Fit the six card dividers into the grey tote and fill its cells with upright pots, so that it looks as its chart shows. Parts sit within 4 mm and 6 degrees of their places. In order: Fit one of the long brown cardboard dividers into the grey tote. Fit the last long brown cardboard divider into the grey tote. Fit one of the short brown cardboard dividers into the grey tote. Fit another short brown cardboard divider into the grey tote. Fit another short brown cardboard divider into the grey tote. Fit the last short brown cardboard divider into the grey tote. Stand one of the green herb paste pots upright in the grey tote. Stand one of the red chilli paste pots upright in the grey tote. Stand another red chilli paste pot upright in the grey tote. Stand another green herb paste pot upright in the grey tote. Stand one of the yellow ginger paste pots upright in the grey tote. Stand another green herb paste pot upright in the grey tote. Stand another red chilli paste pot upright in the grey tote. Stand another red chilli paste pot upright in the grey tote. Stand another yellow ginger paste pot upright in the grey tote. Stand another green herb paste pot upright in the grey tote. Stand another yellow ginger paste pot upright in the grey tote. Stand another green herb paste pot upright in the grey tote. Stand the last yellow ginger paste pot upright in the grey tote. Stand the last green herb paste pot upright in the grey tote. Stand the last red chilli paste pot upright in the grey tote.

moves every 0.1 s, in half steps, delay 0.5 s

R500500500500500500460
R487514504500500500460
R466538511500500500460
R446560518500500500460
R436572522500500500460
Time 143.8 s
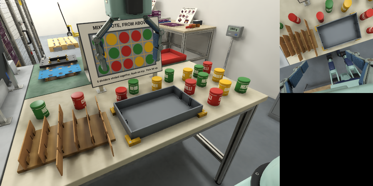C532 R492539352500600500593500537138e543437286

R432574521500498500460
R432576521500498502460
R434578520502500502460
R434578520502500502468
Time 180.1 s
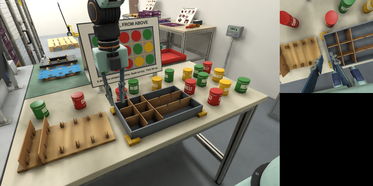C532 R472577366500600500591500541028e518454312

R401508462500502500500
R399508461
R404506464500502502500
R412506466
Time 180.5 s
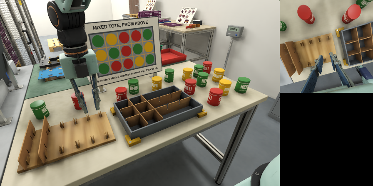C532 R451578358501600500592499539028e507459310

R426506472
R456504483
hold
hold
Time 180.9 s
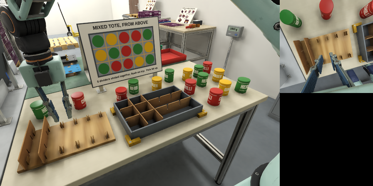C532 R429579350501600500592499538028e495469308

hold
R498526502502502502500
R498552502
R500560500
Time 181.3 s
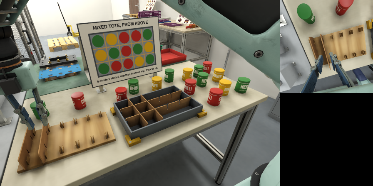C532 R413580344501600500593499538028e486478306

R500548500
R500532500
R500522500
hold
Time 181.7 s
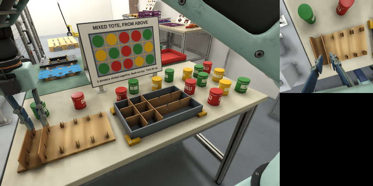C532 R413582344500600501593500537028e486478306

R500502500
R500500500500500500472
R500500500
hold
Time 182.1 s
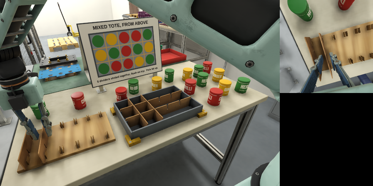C532 R413593344500600501593500537028e483483307

hold
hold
hold
R500496500
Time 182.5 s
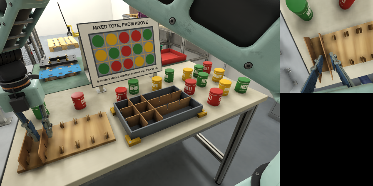C532 R413594344500600501593500537026e483483308

R500480500
R500458500
R500428500
R506408501
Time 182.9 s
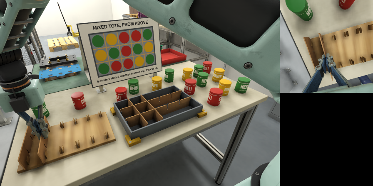C532 R413594344500600501593500537002e483483308

R539424512
R572452528
R593474537498498500500
R601486539
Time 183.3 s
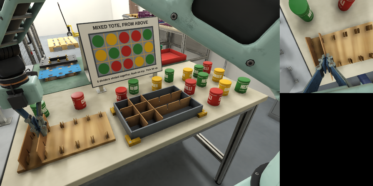C532 R413590344500600501593500537002e484481307

R603494539500498498500
R603498539e549460500
R601498539
R601500539
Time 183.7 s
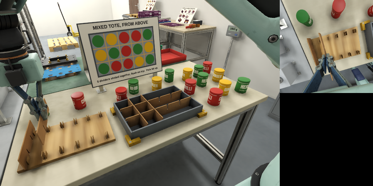C532 R421574347499600501593500537002e492470306

R603502541500498498500
R603502541
R603502541
R603502539500498500500
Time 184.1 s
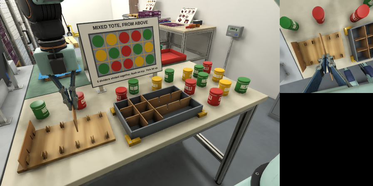C532 R444572355499600501592501538002e505459307

R601504541500498500500
R603504541
R601506541
R601506539500498498500
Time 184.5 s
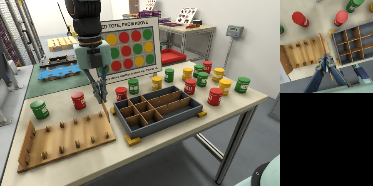C532 R466572364499600501592500539002e516453309

R601504539
R603504539
R591506537500498500500
R578506531
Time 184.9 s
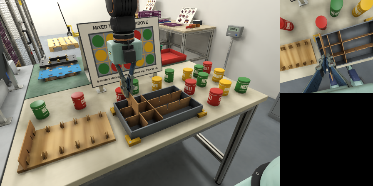C532 R489573373499600501592501540002e526450312

R544502517
R515500506
hold
hold
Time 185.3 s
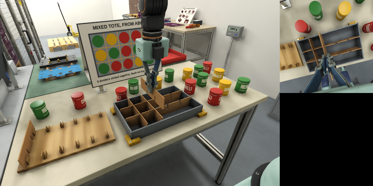C532 R511574381499600501591500541002e534449315

hold
hold
R499522504
R499544506498498498500
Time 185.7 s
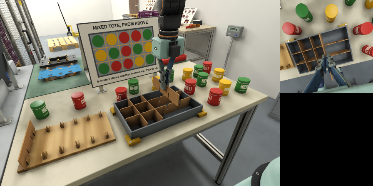C532 R522575385499600501591500542002e538450317

R499548506
R500536502500500500500
R500530498
R500528500
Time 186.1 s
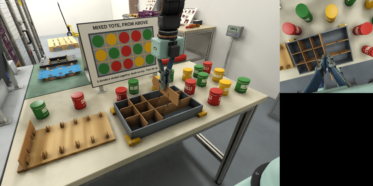C532 R522575385500600501591500542002e538450317

R500526500
R500524500
R500520500
R500518500
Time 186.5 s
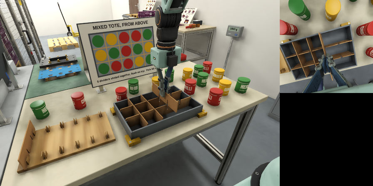C532 R522584386500600500591500542002e536454323

R500520500
R502520500
R500516500
R500514500500500500522
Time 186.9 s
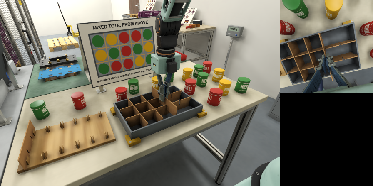C532 R522590386500600500591500542002e535456326

hold
hold
R500500500
hold
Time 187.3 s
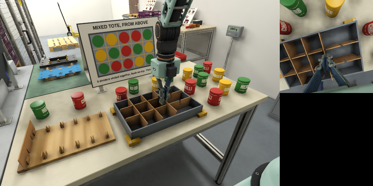C532 R522594386500600500591500542002e535458328

hold
hold
hold
R500478500
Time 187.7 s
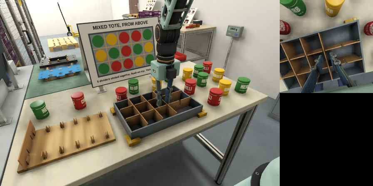C532 R522596386500600500591500542028e534459329

R500456500
R500436500
R494428497
R462440484
R426460470
R403478462500502500500
